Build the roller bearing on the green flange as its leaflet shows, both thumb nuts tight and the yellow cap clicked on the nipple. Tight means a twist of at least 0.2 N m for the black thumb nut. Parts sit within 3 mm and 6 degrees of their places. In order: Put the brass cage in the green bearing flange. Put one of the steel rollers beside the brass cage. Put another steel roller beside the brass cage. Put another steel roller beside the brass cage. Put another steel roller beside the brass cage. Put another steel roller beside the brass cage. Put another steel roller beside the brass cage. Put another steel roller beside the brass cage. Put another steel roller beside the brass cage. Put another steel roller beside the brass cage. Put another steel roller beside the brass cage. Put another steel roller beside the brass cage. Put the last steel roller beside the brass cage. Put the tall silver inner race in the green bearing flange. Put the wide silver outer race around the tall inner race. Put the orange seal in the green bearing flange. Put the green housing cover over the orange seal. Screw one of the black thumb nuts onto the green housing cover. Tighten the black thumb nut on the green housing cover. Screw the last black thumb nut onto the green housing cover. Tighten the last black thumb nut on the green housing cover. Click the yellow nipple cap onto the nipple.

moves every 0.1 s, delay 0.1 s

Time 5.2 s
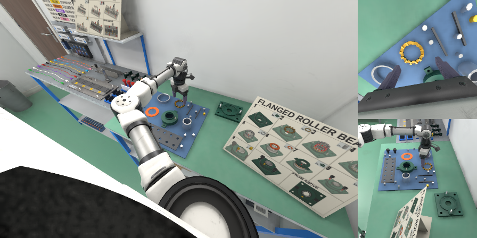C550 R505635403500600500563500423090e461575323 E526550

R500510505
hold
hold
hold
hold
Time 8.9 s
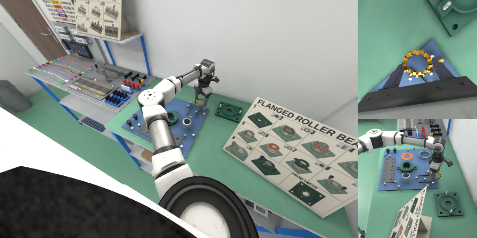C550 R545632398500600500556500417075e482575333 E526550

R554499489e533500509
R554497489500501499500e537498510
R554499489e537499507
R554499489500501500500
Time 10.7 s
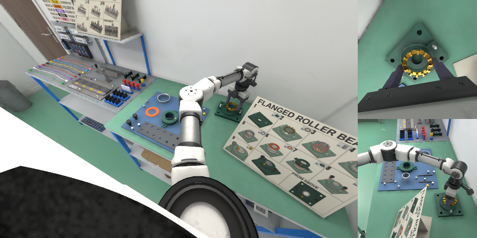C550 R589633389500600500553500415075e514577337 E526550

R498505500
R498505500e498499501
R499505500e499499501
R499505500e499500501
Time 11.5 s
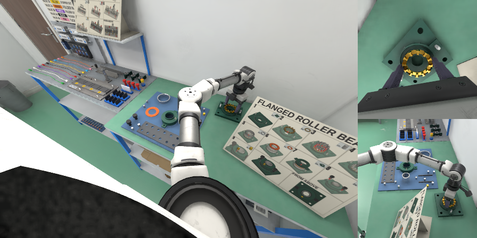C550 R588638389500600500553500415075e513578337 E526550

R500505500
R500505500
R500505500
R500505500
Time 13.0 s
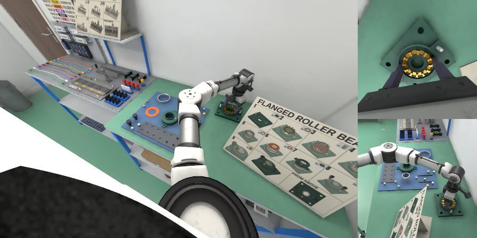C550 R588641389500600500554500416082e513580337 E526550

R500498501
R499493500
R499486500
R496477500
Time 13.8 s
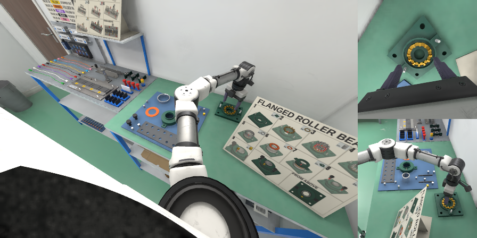C550 R578631390500600500554500416082e504576337 E526550

R447501506499500500460e457501494
R447502506e460502493
R447502507e463501492
R447503507e464500490
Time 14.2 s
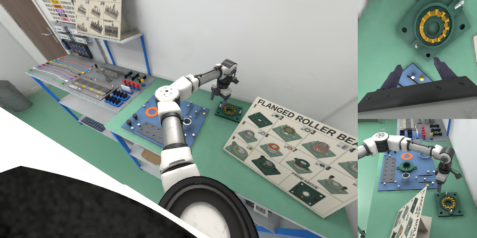C550 R556631393500600500554500416074e487576334 E526550

R446502507500500500460
R446502507500500501467
R447502507
R450503507500500500500e472501487
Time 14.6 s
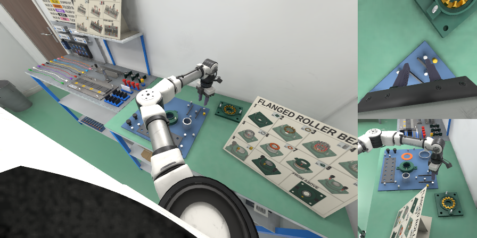C550 R537631396500600500554500416031e473576329 E526550

R456505506e476501488
R468506504e485501492
R482507502
R493503501
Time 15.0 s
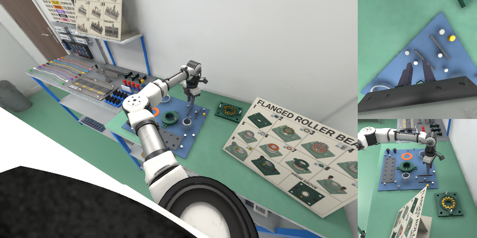C550 R520634398500600500553500416026e466577325 E526550

hold
R500500500
hold
hold
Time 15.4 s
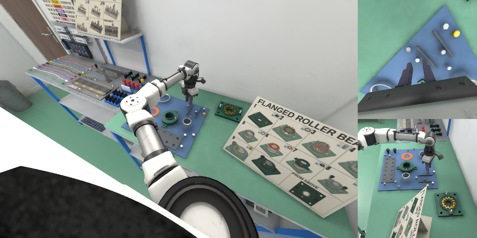C550 R520634398500600500554500416026e465577325 E526550

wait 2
R500507500
R500514500
R500518500
R500515500
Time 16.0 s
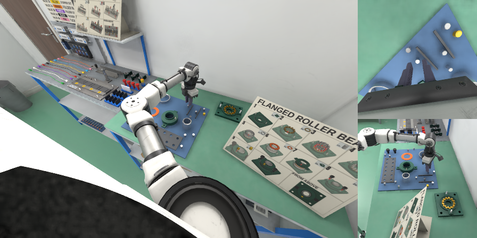C550 R520639398500600500554500416026e465580325 E526550

R500509500
R500504500
hold
hold
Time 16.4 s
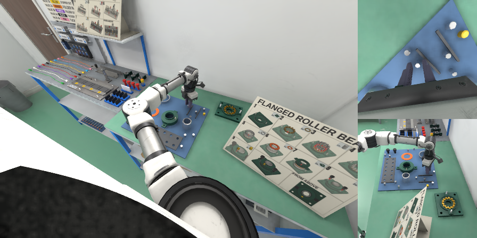C550 R520641398500600500554500416026e465581325 E526550

R500500500500500500482
hold
hold
hold
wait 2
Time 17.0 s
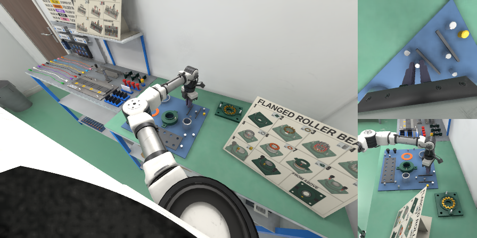C550 R520641398500600500554500416012e465581325 E526550

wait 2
R500493500
R502486499
R512481499e505487503
R524481498
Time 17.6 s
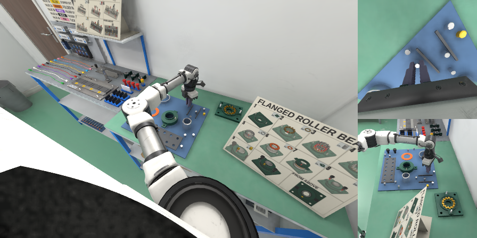C550 R520638398500600500554500416012e466579326 E526550

R538485497
R547491496
R552495495e531497514
R552496495e533496513
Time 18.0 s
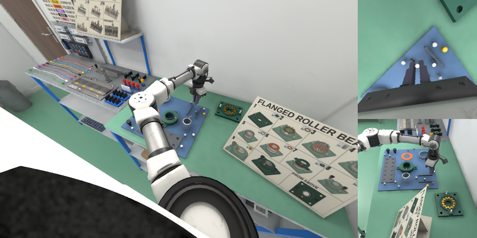C550 R536632396500600500553500416012e476576331 E526550

R552497496e535495512
R551498496
R552496496
R552496495
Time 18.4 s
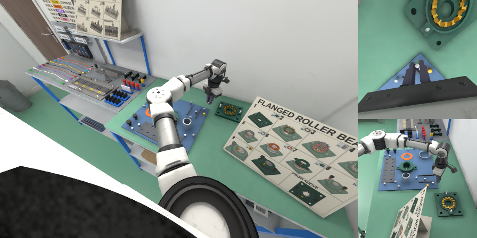C550 R558631394500600500554500416012e492575335 E526550

R550499495
R545502496e537499504
R532506497e528499503
R518507499
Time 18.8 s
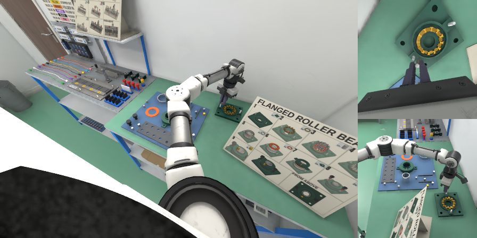C550 R579632392500600500553500415012e507576337 E526550

R507506499
hold
hold
hold
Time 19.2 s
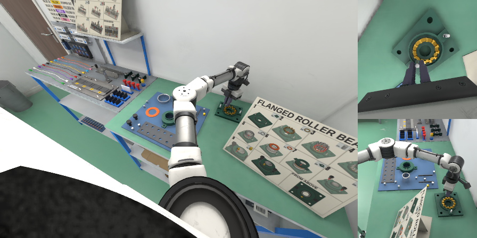C550 R580633392500600500554500416012e508577337 E526550

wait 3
R500501500
R500503500
R500505500
R500506500
R500506500
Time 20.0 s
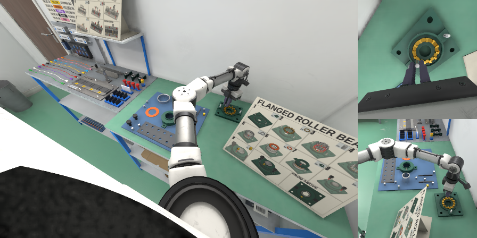C550 R580635392500600500554500416012e508578337 E526550

R500506500
R500506500
R500506500
R500506500
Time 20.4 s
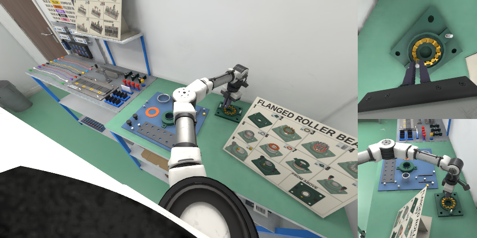C550 R580637392500600500554500416012e508579337 E526550

R500506500
R500505500
R500505500
hold
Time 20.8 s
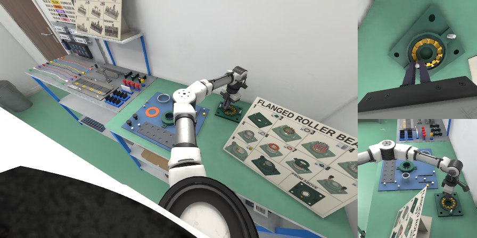C550 R580640392500600500554500416012e508580337 E526550

R500503500
hold
hold
R500500500
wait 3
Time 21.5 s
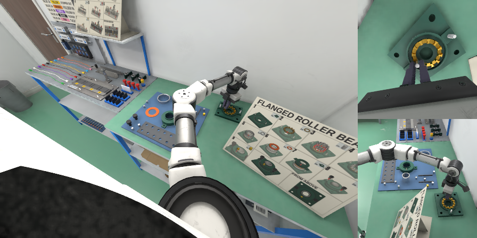C550 R580640392500600500554500416012e508580337 E526550

R500501500500500500515
R500501500500500500505
hold
hold
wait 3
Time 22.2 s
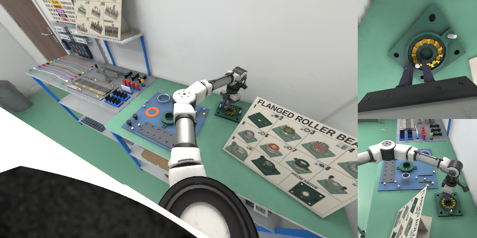C550 R580640392500600500554500416017e508580337 E526550

hold
R500497500
R500492500
R499486500
R495480501500499500500
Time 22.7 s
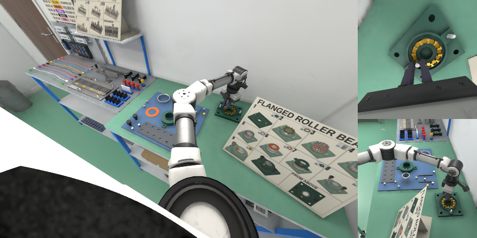C550 R580637392500600500554500416017e508579337 E526550

R485479504500497500500
R470485508500494500500
R457494511500492500509e469495497
R451500512500491500500e466497496
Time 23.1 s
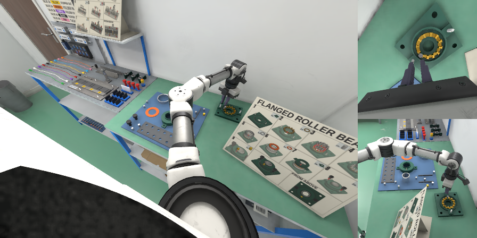C550 R569631395500600500560500420017e500576337 E526550

R450502512500491500500e467500495
R449503512500491500500e467502493
R449502512500491500500e470500493
R449503512499491500500e473502493
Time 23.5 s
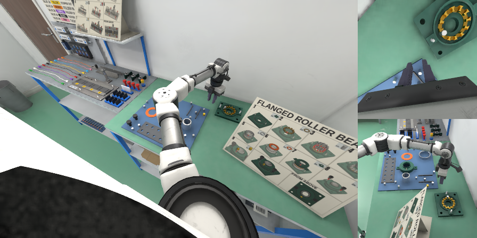C550 R549632400500600500569500428026e486576334 E526550

R450503512500491501500e476500492
R452504512500491501500
R459505510500492500500
R471506507500495500500
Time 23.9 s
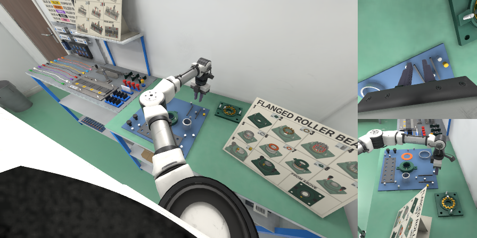C550 R531633405500600500577500436026e477578331 E526550

R484506504500497500500
R493504501
hold
hold
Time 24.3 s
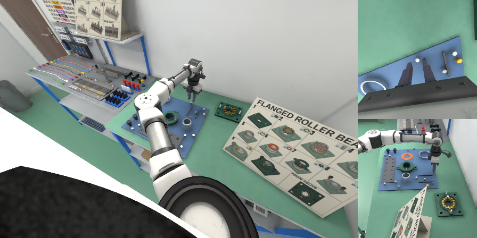C550 R525635406500600500580500439026e475579330 E526550

hold
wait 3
R501507501
R501514501
R501518500
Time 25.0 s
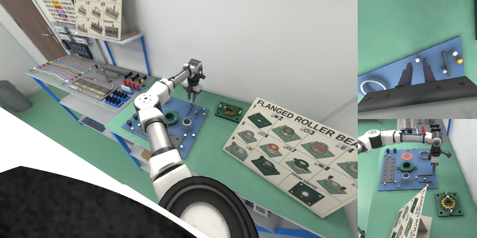C550 R525637406500600500580500439026e475580330 E526550

R501516500
R500510500
hold
hold
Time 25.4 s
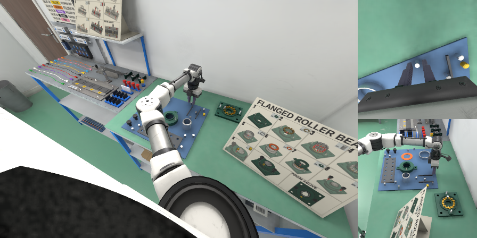C550 R525642406500600500579500439026e476583330 E526550

hold
R500500500500500500482
hold
hold
hold
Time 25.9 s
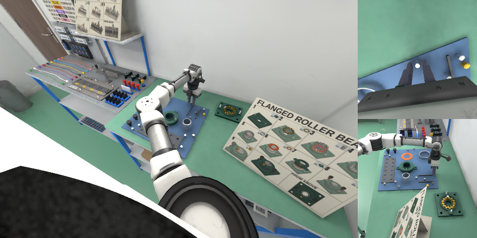C550 R525642406500600500579500439012e475583330 E526550

hold
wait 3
R500493500e500492501
R501486499
R508479497500498500500
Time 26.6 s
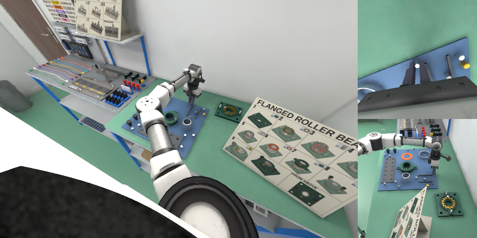C550 R525640406500600500579500439012e475579330 E526550

R517479494500496500500
R531484491500493500500
R542490487500491500500
R549494484500489500500e520496507
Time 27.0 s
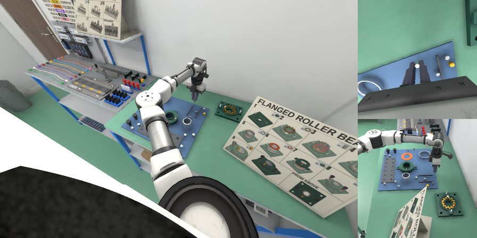C550 R534632403500600500584500445012e480577332 E526550

R549496484500489500500e522495507
R550496484499489500500e526496507
R550497484499489500500e528500507
R550497484500488499500e529498507
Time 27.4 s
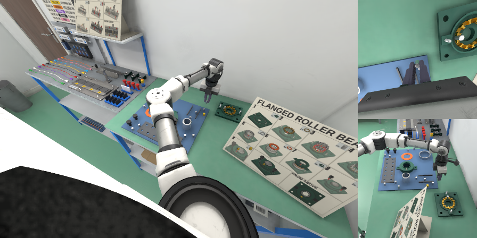C550 R555631396499600500591500459012e490576335 E526550

R549497484500488499500
R546499485500489500500
R541501487500491500500
R527507491500494500500
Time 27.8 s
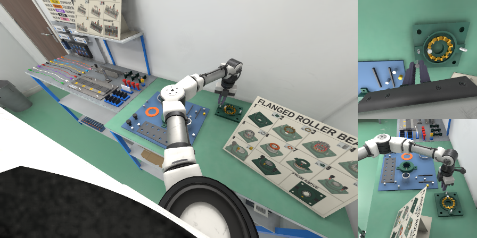C550 R576630389500600500597500476012e502575337 E526550

R513509495
R504507499
hold
hold
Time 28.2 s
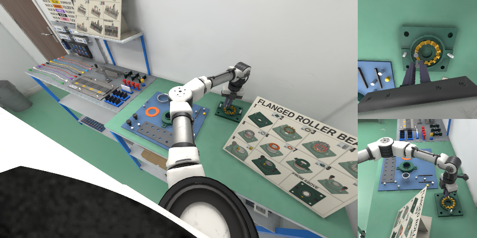C550 R580633388500600500598500478012e505577337 E526550

R500500500500499500500
hold
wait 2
R500501500
R500503500
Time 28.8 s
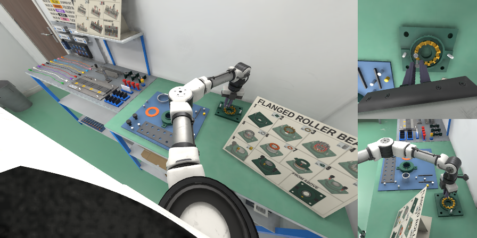C550 R580633388500600500598500479012e505577337 E526550

R500505499
R500505499e499499500
R499505500
R499505500
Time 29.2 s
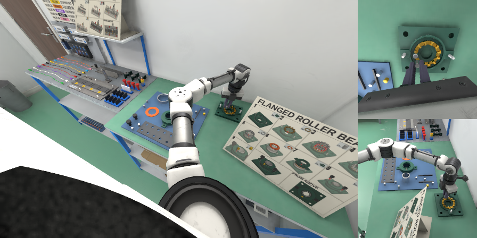C550 R580635388500600500598500479012e505578337 E526550

R500507500
R500506500
R500506500
R500506500
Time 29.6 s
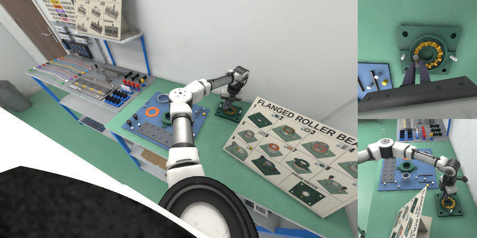C550 R579638388500600500598500479012e504579337 E526550

R500506500
R500505500
R500504500
hold
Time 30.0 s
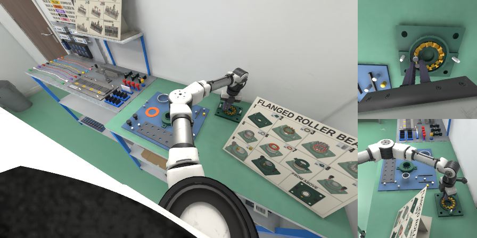C550 R580640388500600500598500479012e504580337 E526550

hold
R500500500
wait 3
R500501500500500500515
R500501500500500500505
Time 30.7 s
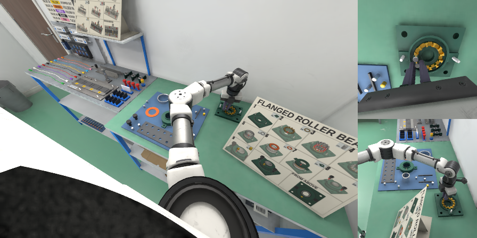C550 R580640388500600500598500479013e504580337 E526550

hold
hold
hold
hold
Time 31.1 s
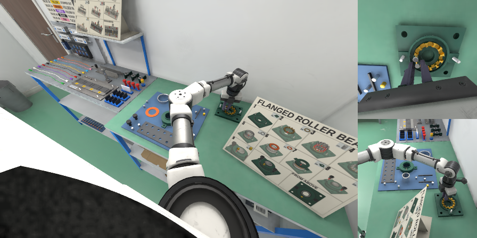C550 R579640388500600500598500479017e504581337 E526550

R500499500
R500494500
R499489500
R493484499
R485482498
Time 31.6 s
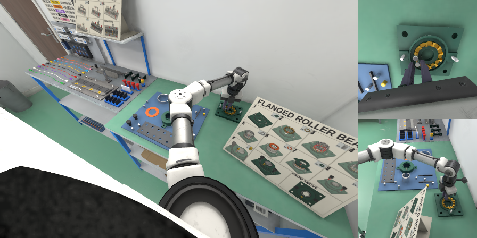C550 R579636388500600500598500479017e503579337 E526550

R470485497
R458491496500500500509e460495494
R450498495e453498491
R448501494e453500488
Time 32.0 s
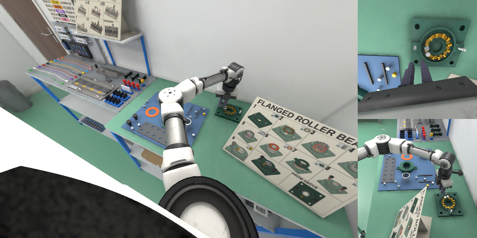C550 R566632387500600500598500479017e488577335 E526550

R448502494e455502485
R449501495e457500484
R451502495e461500483
R454503495e465501482
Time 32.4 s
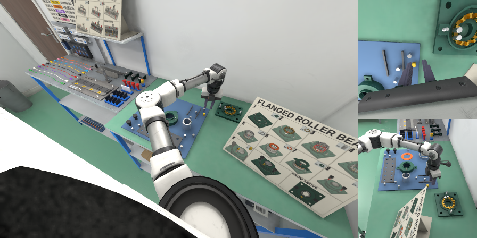C550 R544633384500600500598500479026e470577328 E526550

R466505496
R479506497
R490505499
R496502500500500500500
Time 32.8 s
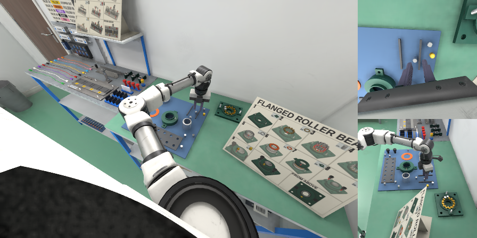C550 R532635383500600500598500479026e463579324 E526550

hold
hold
hold
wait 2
R500507499
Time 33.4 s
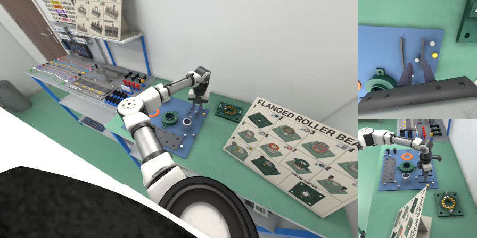C550 R531635383500600500598500479026e463579324 E526550

R499514499
R499518499
R499516499
R500510499
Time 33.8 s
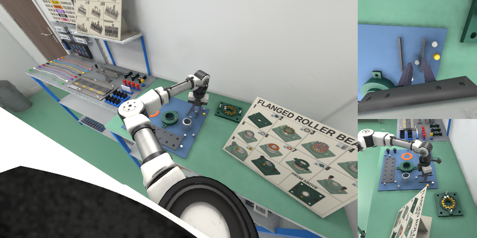C550 R531641382500600500598500479026e462582323 E526550

hold
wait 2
R500500500500500500482
hold
hold
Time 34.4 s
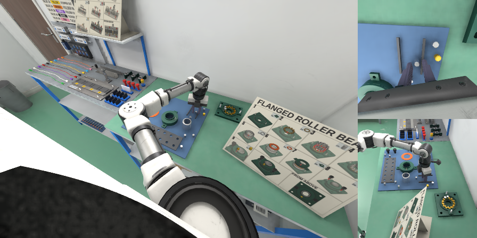C550 R531642382500600500598500479024e462583323 E526550

hold
hold
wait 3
R500492501
R501485501e502489502
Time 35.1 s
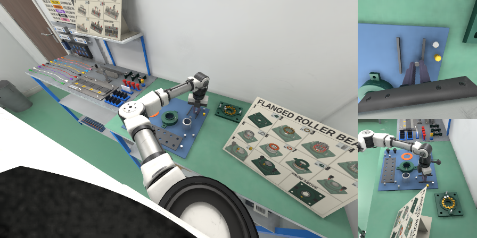C550 R531640383500600500598500479012e462583323 E526550

R510479500500498500500
R521479500500495500500
R536484500500491500500
R547490501500488500500
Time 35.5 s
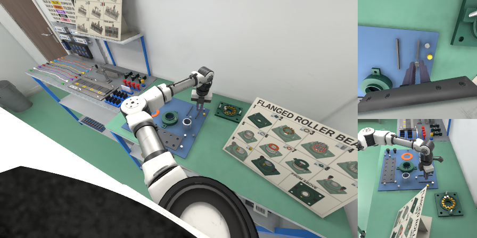C550 R542633383500600500599500488012e468579327 E526550

R553494501500487500500e540495519
R554496501500486500500e543495517
R554496501500486500500e544496515
R554497501500486500500e545498512
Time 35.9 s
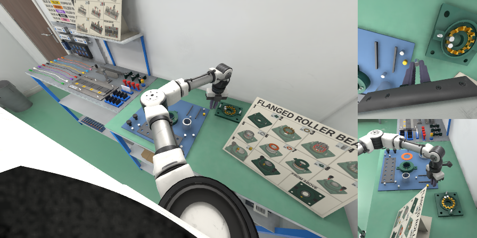C550 R561631383500600500600500506012e485577334 E526550

R551499501501487500500e544499510
R546503500501489500500e541501507
R532505501500492499500e527501505
R517509500500496499500
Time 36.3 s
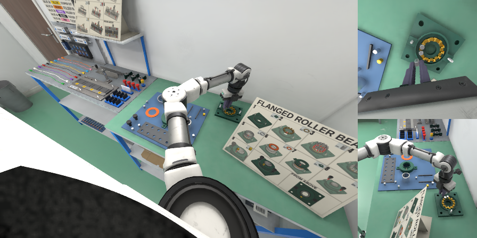C550 R580632383499600500598501521012e502577337 E526550

R505506501
hold
R500500500500500500500
hold
hold
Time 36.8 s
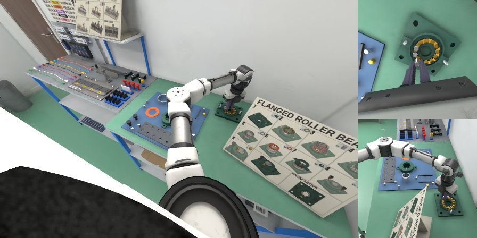C550 R581633383500600500597500522012e503578337 E526550

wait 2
R500501500
R500503500
R500505500
R500506499
R500506499
